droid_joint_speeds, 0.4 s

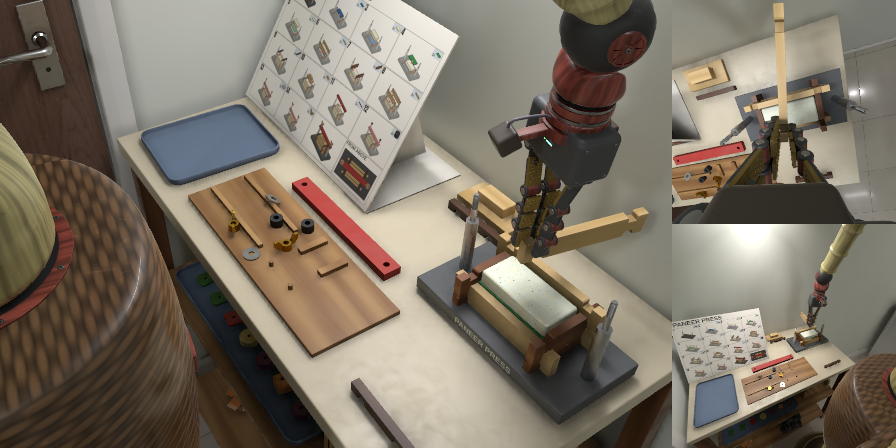R joints 6 29 36 83 9 33 -9, 621 -34 163, 1 8 -100, -7 -99 -8, 11. Torso joints 404. Camera 140 -510 732, 32 69 -66, 91 -42 0

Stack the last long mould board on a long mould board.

[0.07, -0.07, 0.00, 0.01, -0.16, 0.11, -1.33, 0.95, 0.000]
